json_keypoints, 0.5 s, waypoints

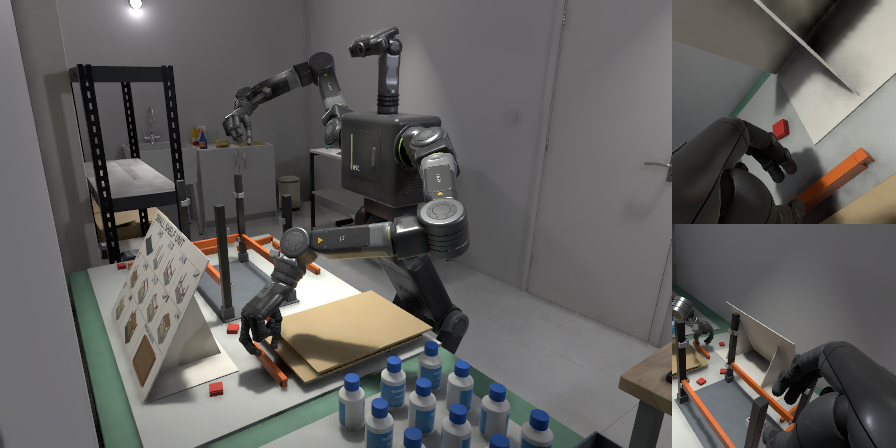R 299 -374 411, 0 54 -84, 82 48 31, 29, tips 15 25 124, 24 68 125, 6 69 125, -10 40 66, -21 39 59. L 523 300 66, -1 21 -98, -100 -3 0, 24, tips 15 -27 124, 24 -66 126, 6 -66 125, -10 -40 66, -21 -39 59. Base. Camera 821 1093 598, -49 -82 -30, -86 51 0
{"right": {"points": [298.8, -439.5, 511.4, 279.2, -386.0, 403.0, 319.1, -362.6, 418.3], "thumb": [14.6, 24.9, 124.3], "index": [23.5, 68.4, 125.1], "middle": [6.0, 68.8, 125.0], "ring": [-9.5, 40.4, 65.8], "little": [-21.5, 38.9, 59.2]}, "left": {"points": [523.9, 275.1, 183.4, 501.0, 299.4, 66.1, 544.7, 300.9, 66.0], "thumb": [15.2, -27.4, 124.3], "index": [23.6, -66.3, 125.5], "middle": [6.0, -66.1, 125.0], "ring": [-9.9, -40.1, 66.4], "little": [-21.5, -39.4, 59.3]}, "base": [0.0, 0.0, 0.000]}

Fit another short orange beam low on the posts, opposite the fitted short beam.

{"right": {"points": [298.5, -439.2, 511.6, 279.1, -385.8, 403.2, 318.9, -362.4, 418.5], "thumb": [14.8, 25.5, 124.6], "index": [23.6, 68.1, 125.1], "ring": [-9.5, 40.5, 65.8], "little": [-21.4, 38.3, 59.2]}, "left": {"points": [522.8, 275.3, 149.9, 500.3, 299.0, 32.4, 544.2, 300.4, 32.5], "thumb": [15.2, -27.6, 124.3], "index": [23.8, -65.7, 125.7], "middle": [6.8, -66.5, 125.4], "ring": [-9.9, -40.3, 66.8], "little": [-21.3, -39.5, 59.3]}}
